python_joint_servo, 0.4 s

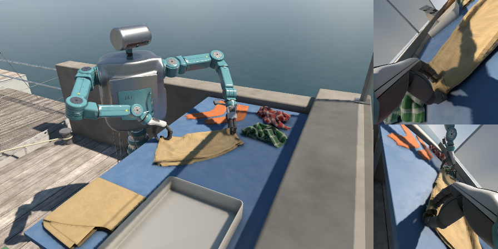R joints 91 18 -105 114 47 -38 35, 379 95 24, 6 13 -99, 20 97 14, 42, tips 15 18 125, 21 75 125, 4 76 125. L joints 69 100 -89 109 94 -13 -11, 436 481 23, 16 -4 -99, -96 23 -17, 43, tips 15 -17 124, 21 -77 125, 4 -75 125. Torso joints 232. Base. Camera 1627 -167 752, -85 27 -46, 32 95 -3
right.servo_j([1.586, 0.311, -1.834, 1.990, 0.816, -0.659, 0.619])
right.gripper.move(0.042)
right.move_thumb(0.015, 0.018, 0.125)
right.move_index(0.021, 0.075, 0.125)
right.move_middle(0.004, 0.076, 0.125)
left.servo_j([1.210, 1.745, -1.560, 1.904, 1.633, -0.223, -0.188])
left.gripper.move(0.043)
left.move_thumb(0.015, -0.017, 0.124)
left.move_index(0.021, -0.077, 0.125)
left.move_middle(0.004, -0.075, 0.125)
torso.move(0.232)
base.move(0.000, 0.000, 0.000)

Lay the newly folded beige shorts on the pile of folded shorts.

right.servo_j([1.610, 0.314, -1.837, 2.001, 0.853, -0.670, 0.613])
right.gripper.move(0.041)
right.move_thumb(0.015, 0.019, 0.124)
right.move_index(0.021, 0.076, 0.125)
left.servo_j([1.216, 1.761, -1.555, 1.912, 1.668, -0.242, -0.221])
left.move_thumb(0.015, -0.018, 0.125)
left.move_index(0.021, -0.075, 0.126)
left.move_middle(0.004, -0.076, 0.125)
